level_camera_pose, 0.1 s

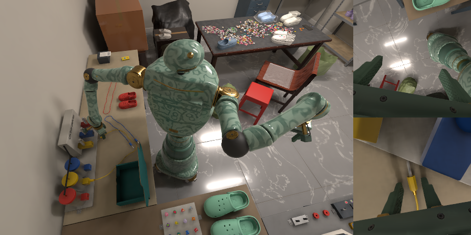R -561 1125 595, -9 99 -9, -73 0 68, 35. L 464 637 346, 0 100 0, -95 0 32, 110. Base. Camera 1943, 1 82 57, 100 -1 0
R360781399491599491427500568035 L616659336500600500405500532110 B500500500

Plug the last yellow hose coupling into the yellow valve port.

R360783399491599491427500569035
